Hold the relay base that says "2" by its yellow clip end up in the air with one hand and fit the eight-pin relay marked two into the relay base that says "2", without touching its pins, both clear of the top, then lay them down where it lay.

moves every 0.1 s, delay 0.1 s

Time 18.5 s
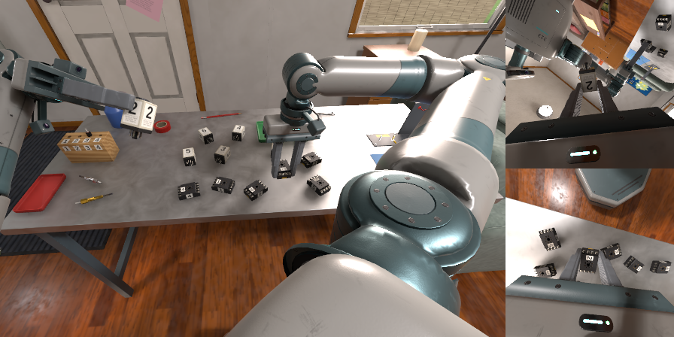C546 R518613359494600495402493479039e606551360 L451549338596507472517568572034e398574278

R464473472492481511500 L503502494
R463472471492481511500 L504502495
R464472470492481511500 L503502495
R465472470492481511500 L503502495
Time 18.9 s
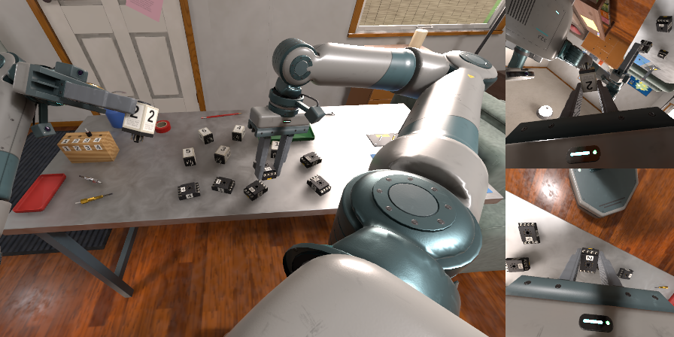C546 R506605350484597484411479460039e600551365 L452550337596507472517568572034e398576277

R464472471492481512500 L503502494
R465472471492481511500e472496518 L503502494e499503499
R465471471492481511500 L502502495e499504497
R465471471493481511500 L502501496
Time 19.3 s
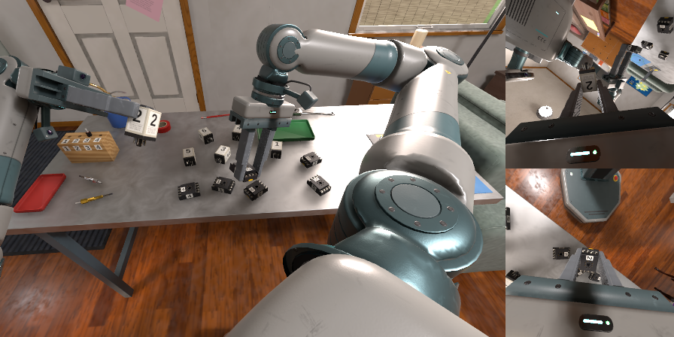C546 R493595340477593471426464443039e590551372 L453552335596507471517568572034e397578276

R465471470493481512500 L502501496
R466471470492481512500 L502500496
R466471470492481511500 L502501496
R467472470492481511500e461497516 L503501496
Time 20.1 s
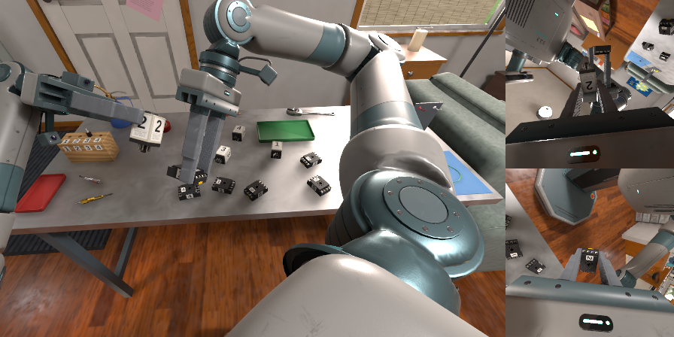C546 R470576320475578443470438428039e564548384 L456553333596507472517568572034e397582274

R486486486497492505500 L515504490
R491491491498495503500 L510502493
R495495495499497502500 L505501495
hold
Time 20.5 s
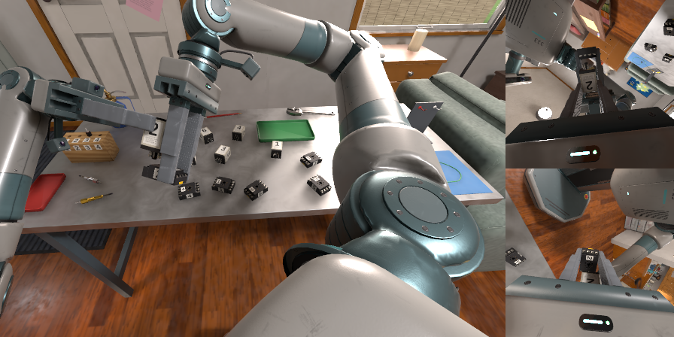C546 R464571315476574437482433428039e555548386 L461555331596507472517568572034e397586273

hold
R500499498
hold
hold
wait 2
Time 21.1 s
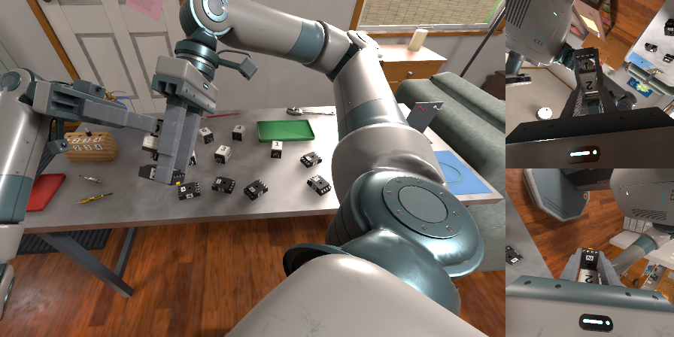C546 R464571315476573436484432428039e555548386 L461555330596507472517568572034e397587273

L500499499501499500500
L501500499
L502500498501499500500
L504500496
L506500495
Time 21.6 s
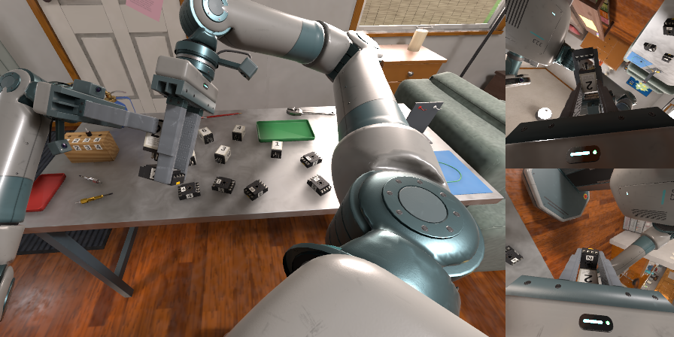C546 R464571315476573436484432428039e555548386 L462555330596507473516567573034e397588272

L506501495
L506501495
L506501495
hold
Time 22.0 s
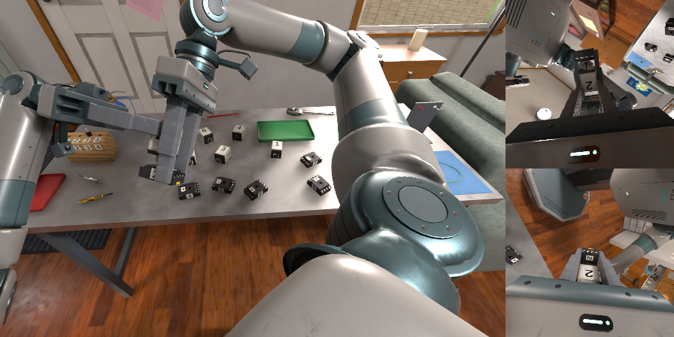C546 R464571315476573436484432428039e555548386 L463556329596507473516567573034e397589272

L502500497
hold
L500500497
L499501496
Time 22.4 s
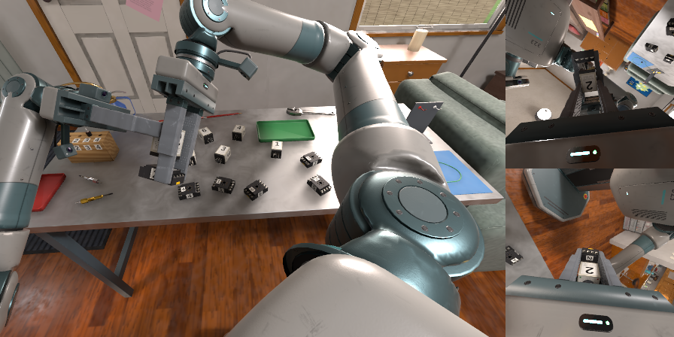C546 R464571315476573436484432428039e555548386 L464556329596507473516567573034e397590271

L499502495
L498504494
L498506492
L499505493
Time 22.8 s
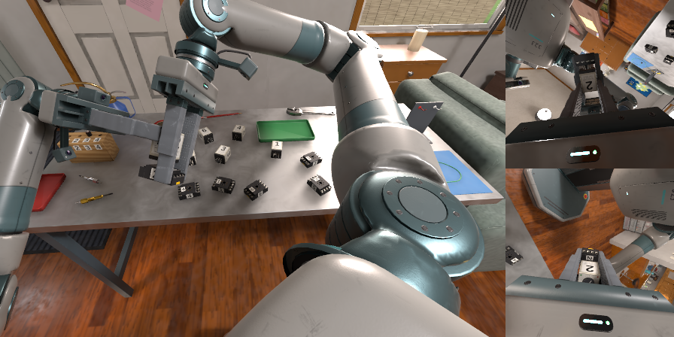C546 R464571315476573436484432428039e555548386 L464557328596507473516567573034e397591270

hold
hold
hold
L499503495
L499505494500501501500
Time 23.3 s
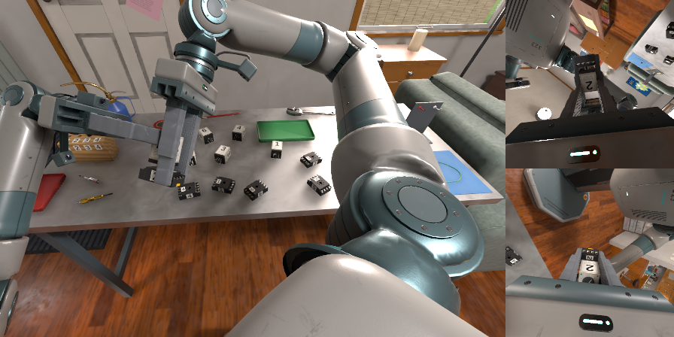C546 R464571314477573436484432428039e554548386 L463558327596506473516567573034e396593269

L499507494497501502500
L499507495495501503500
L499504494502502501500
L498501492509502499500
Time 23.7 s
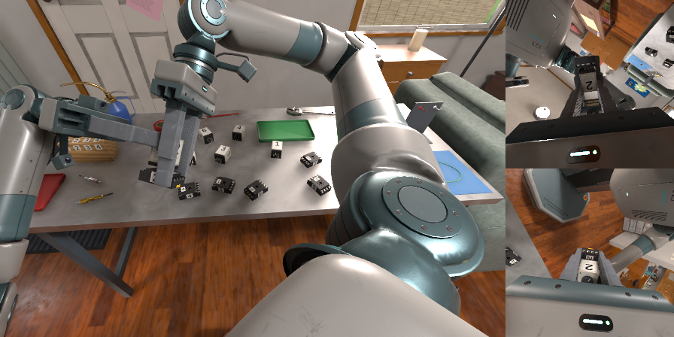C546 R464572314478573436484432428039e554548386 L463559326596506474515570570034e396594268

L499503494504502501500
L499505496495501503500e496495499
L499505496498501502500
L498502494506502500500
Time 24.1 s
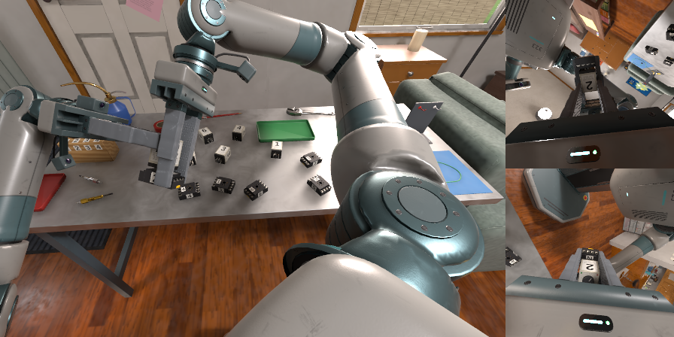C546 R464572314478573436484432428039e554549386 L463560326596506474516568572034e396595268

L499503494502502501500
L500505497494501504500
L499504496498501502500
L498502494506502500500
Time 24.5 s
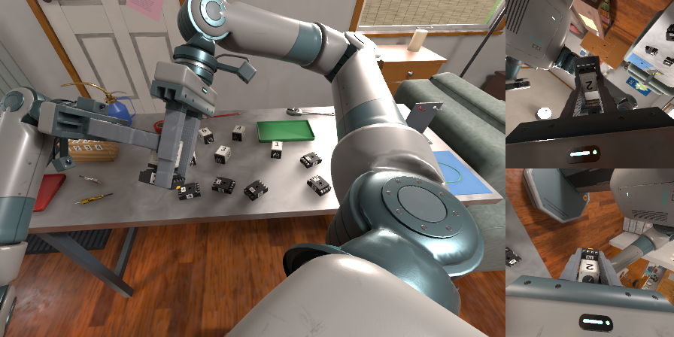C546 R464572314478573436484432428039e554549386 L463560326596506474515568571034e396595268

L499503494503502501500
L500505497495501504500
L499504496498502503500
L498502494506502500500
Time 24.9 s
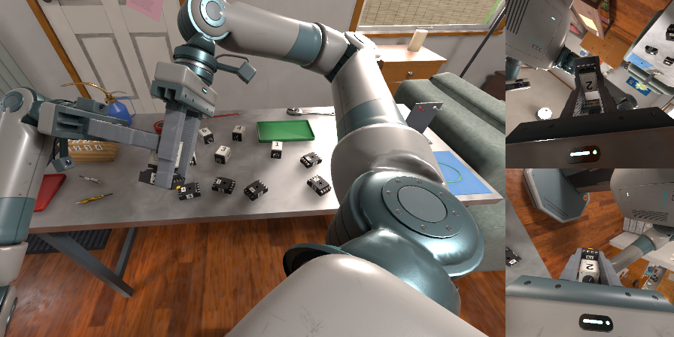C546 R464572314478573436484432428039e554549386 L463560326596506474515568572034e396595268

L499503494502502501500
L499505496495501503500
L499505496498501502500
L498502494506502500500
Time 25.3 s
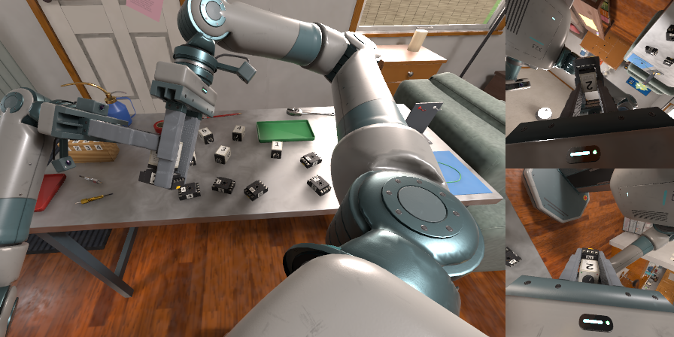C546 R464572314478573436484432428039e554549386 L463560326596506474516568572034e396595268

L499503494502502501500
L500505497495501504500
L499504496498502503500
L498502493506502500500
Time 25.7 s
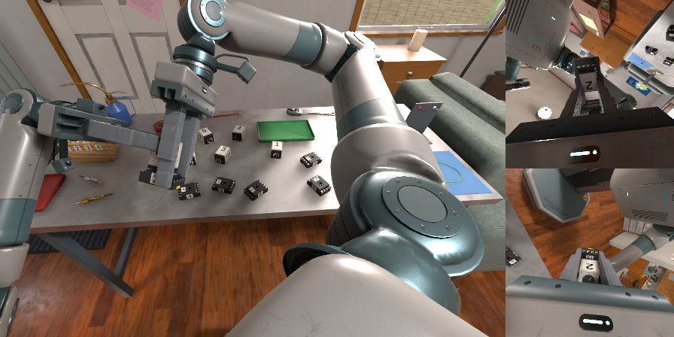C546 R464572314478573436484432428039e554549386 L463560326596506474515568572034e396596267

L499503494502502501500e498498500
L499506496494501503500
L499504496498502503500
L498502494506502500500
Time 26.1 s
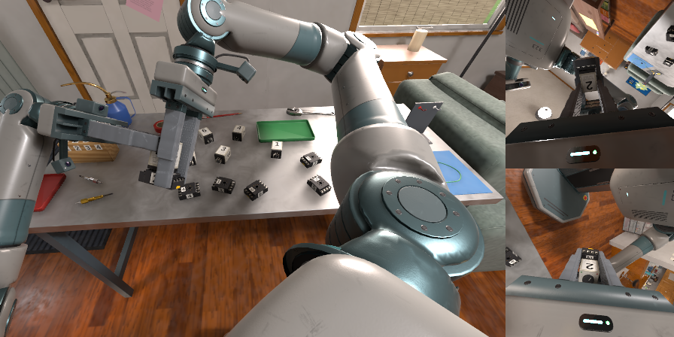C546 R464572314478573436484432428039e554548386 L463560325596505474516568571034e395596267

L499503494503502501500
L500505497495501503500
L499504496498502503500
L498502494506502500500
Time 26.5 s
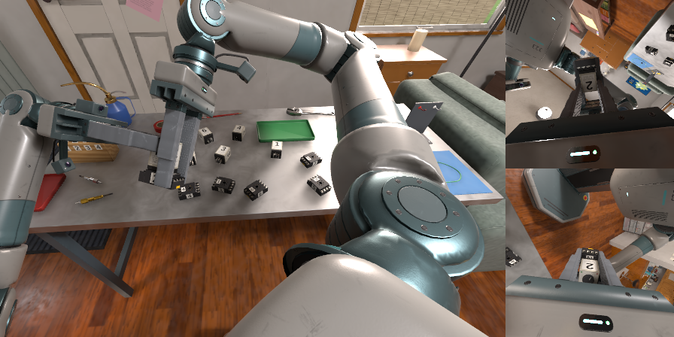C546 R464572314478573436484432428039e554548386 L463560325596505474516568571034e396596267

L499503494503502501500
L499505496495501503500
L499504496498501502500
L499502494506502500500
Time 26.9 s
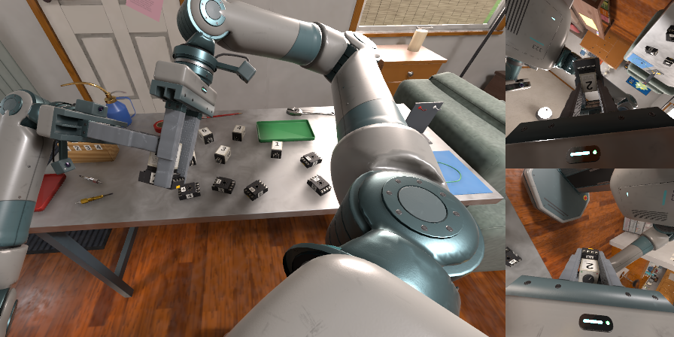C546 R464572314478573436484432428039e554548386 L463560325596505474516568572034e396596267

L499502495502502502500
L500504497495502504500
L499503496499502502500
L499502494506502500500
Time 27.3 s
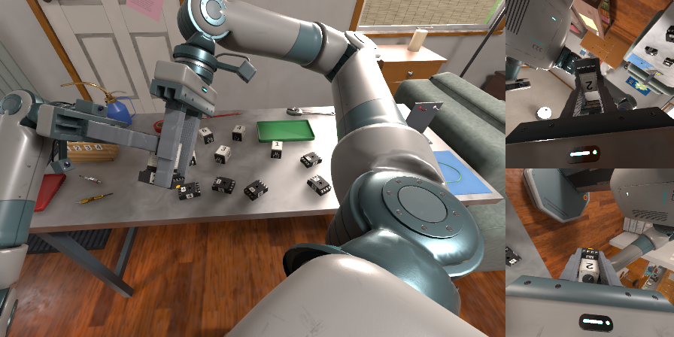C546 R464572314477573436484432428039e554548386 L463560325596505474516568572034e396596267

L499502494503502501500e498497500
L499504496497502503500
L499504496498502503500
L499503495503502501500
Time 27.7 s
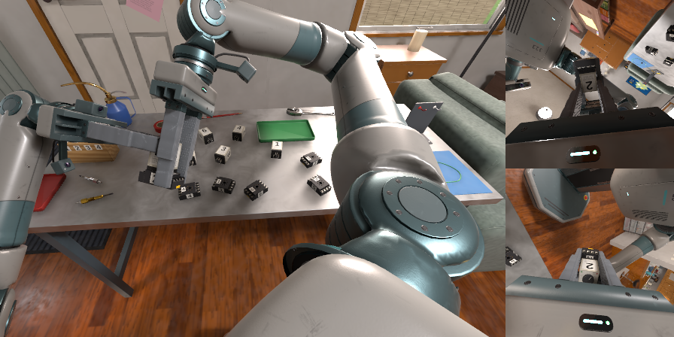C546 R464572314477573436484432428039e554548386 L463560325596505474516567572034e395596267

L499503494502502501500
L499504495499502502500
L499504495500502502500
L499503495502502502500
